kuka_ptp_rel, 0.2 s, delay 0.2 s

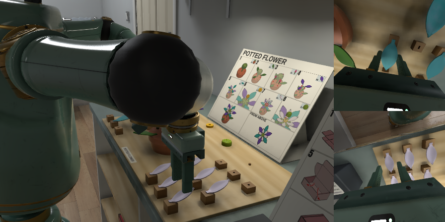R joints 120 72 -124 140 108 -90 92, 338 -289 77, 1 0 -100, -1 100 0, 42. L joints 103 42 -109 111 110 -83 93, 460 174 45, 1 -6 -100, -1 100 -6, 41. Torso joints 278. Base. Camera 97 -823 434, 34 88 -32, 93 -36 -1

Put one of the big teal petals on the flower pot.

L: PTP_REL {A1 2.56, A2 0.51, A3 0.52, A4 0.95, A5 3.11, A6 -1.91, A7 0.53}
L: GRIP(32.8)
